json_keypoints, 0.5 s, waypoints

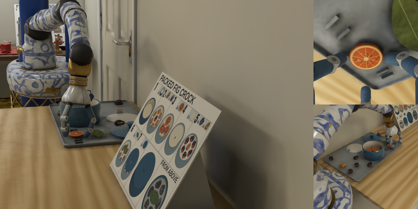R 725 53 827, 20 -16 -97, 92 38 12, 67, tips 0 -41 147, 36 21 147, -36 21 147. Base. Camera 2337 -142 1341, -93 27 -25, 28 96 1
{"arm": {"points": [701.5, 72.1, 943.5, 685.2, 36.5, 822.0, 765.3, 69.6, 832.9], "thumb": [0.0, -41.1, 146.6], "index": [36.3, 20.9, 146.6], "middle": [-36.4, 21.0, 146.6]}, "base": [0.0, 0.0, 0.000]}

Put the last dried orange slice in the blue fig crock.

{"arm": {"points": [701.6, 72.2, 943.3, 693.7, 40.0, 822.9, 757.0, 66.2, 831.5], "thumb": [0.0, -31.4, 145.7], "index": [26.9, 15.0, 145.7], "middle": [-26.9, 15.6, 145.7]}, "base": [-0.1, -0.1, 0.000]}
